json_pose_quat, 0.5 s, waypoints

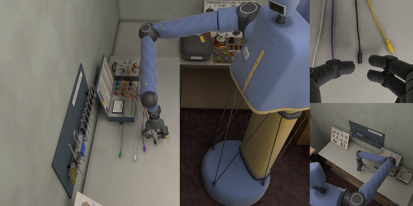R 662 -10 859, -1 1 -100, -99 11 1, 22, tips 0 -23 159, 15 22 160, -15 22 160. Base. Camera 898 1048 2503, -14 -62 -77, -97 24 -2
{"arm": {"position": [0.662, -0.010, 0.859], "rotation": [0.000, -0.668, 0.744, 0.005], "gripper": 0.022, "thumb": [0.000, -0.023, 0.159], "index": [0.015, 0.022, 0.160], "middle": [-0.015, 0.022, 0.160]}, "base": [0.000, 0.000, 0.000]}

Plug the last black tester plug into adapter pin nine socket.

{"arm": {"position": [0.664, -0.021, 0.800], "rotation": [-0.002, -0.684, 0.730, 0.002]}}
